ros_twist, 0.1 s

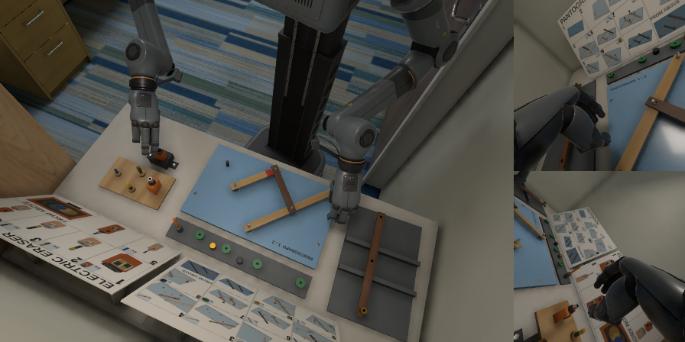R 533 -118 990, 46 11 -88, 58 72 39, 30, tips 17 23 123, 26 70 124, 6 70 124, -13 40 67. L 361 354 896, 1 0 -100, -83 -55 -1, 29, tips 17 -24 124, 26 -69 125, 6 -69 125, -13 -40 66. Base. Camera 753 355 1696, -40 -25 -88, -57 82 3

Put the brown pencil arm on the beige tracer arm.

right_twist: {linear: {x: 0.000, y: 0.000, z: 0.000}, angular: {x: 0.00, y: 0.00, z: 0.00}}
right_gripper: {position: 0.031}
right_thumb: {thumb_x: 0.000, thumb_y: 0.000, thumb_z: 0.000}
right_index: {index_x: 0.000, index_y: 0.000, index_z: 0.000}
right_middle: {middle_x: 0.000, middle_y: 0.000, middle_z: 0.000}
right_ring: {ring_x: 0.000, ring_y: 0.000, ring_z: 0.000}
left_twist: {linear: {x: -0.025, y: 0.169, z: -0.002}, angular: {x: 0.01, y: -0.02, z: 1.45}}
left_gripper: {position: 0.029}
left_thumb: {thumb_x: 0.000, thumb_y: 0.000, thumb_z: 0.000}
left_index: {index_x: 0.000, index_y: 0.000, index_z: 0.000}
left_middle: {middle_x: 0.000, middle_y: 0.000, middle_z: 0.000}
left_ring: {ring_x: 0.000, ring_y: 0.000, ring_z: 0.000}
cmd_vel: {linear: {x: 0.000, y: 0.000}, angular: {z: 0.00}}
